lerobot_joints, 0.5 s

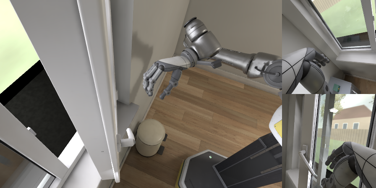R joints 21 65 18 127 -122 71 -122, 571 -318 1351, 54 41 -73, 84 -29 45, 34, tips 14 26 135, 25 77 136, 6 76 135, -11 76 131. L joints 106 53 -62 99 82 -96 68, 667 103 1497, 0 0 -100, -100 0 0, 104, tips 9 10 133, 25 -112 135, 6 -113 135, -11 -113 131. Torso joints 878. Camera 781 -29 1822, -27 -52 -81, -93 37 8
{"right_j1.pos": 20.7, "right_j2.pos": 65.1, "right_j3.pos": 18.2, "right_j4.pos": 126.7, "right_j5.pos": -122.4, "right_j6.pos": 70.6, "right_j7.pos": -121.6, "right_grip.pos": 33, "right_thumb_x.pos": 14.5, "right_thumb_y.pos": 25.8, "right_thumb_z.pos": 134.6, "right_index_x.pos": 24.7, "right_index_y.pos": 76.7, "right_index_z.pos": 135.6, "right_middle_x.pos": 6.4, "right_middle_y.pos": 75.9, "right_middle_z.pos": 135.4, "right_ring_x.pos": -11.2, "right_ring_y.pos": 76.3, "right_ring_z.pos": 131.4, "left_j1.pos": 106.5, "left_j2.pos": 52.8, "left_j3.pos": -61.7, "left_j4.pos": 98.7, "left_j5.pos": 81.6, "left_j6.pos": -95.6, "left_j7.pos": 68.4, "left_grip.pos": 100, "left_thumb_x.pos": 8.8, "left_thumb_y.pos": 9.9, "left_thumb_z.pos": 133.1, "left_index_x.pos": 24.9, "left_index_y.pos": -112.5, "left_index_z.pos": 134.8, "left_middle_x.pos": 6.5, "left_middle_y.pos": -112.5, "left_middle_z.pos": 135.3, "left_ring_x.pos": -11.4, "left_ring_y.pos": -113.3, "left_ring_z.pos": 131.3, "t1.pos": 877.6}

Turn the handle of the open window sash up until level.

{"right_j1.pos": 17.5, "right_j2.pos": 44.2, "right_j3.pos": 11.4, "right_j4.pos": 127.0, "right_j5.pos": -148.8, "right_j6.pos": 54.3, "right_j7.pos": -115.1, "right_grip.pos": 29, "right_thumb_x.pos": 14.6, "right_thumb_y.pos": 27.5, "right_thumb_z.pos": 134.3, "right_index_x.pos": 24.7, "right_index_y.pos": 73.3, "right_index_z.pos": 135.6, "right_middle_x.pos": 6.4, "right_middle_y.pos": 74.7, "right_middle_z.pos": 135.2, "right_ring_x.pos": -11.3, "right_ring_y.pos": 74.5, "right_ring_z.pos": 131.4, "left_j1.pos": 106.4, "left_j2.pos": 52.8, "left_j3.pos": -61.7, "left_j4.pos": 98.9, "left_j5.pos": 81.6, "left_j6.pos": -95.6, "left_j7.pos": 68.5, "left_grip.pos": 100, "left_thumb_x.pos": 8.8, "left_thumb_y.pos": 9.9, "left_thumb_z.pos": 133.1, "left_index_x.pos": 24.9, "left_index_y.pos": -112.5, "left_index_z.pos": 134.8, "left_middle_x.pos": 6.5, "left_middle_y.pos": -112.5, "left_middle_z.pos": 135.3, "left_ring_x.pos": -11.4, "left_ring_y.pos": -113.3, "left_ring_z.pos": 131.3, "t1.pos": 878.5}
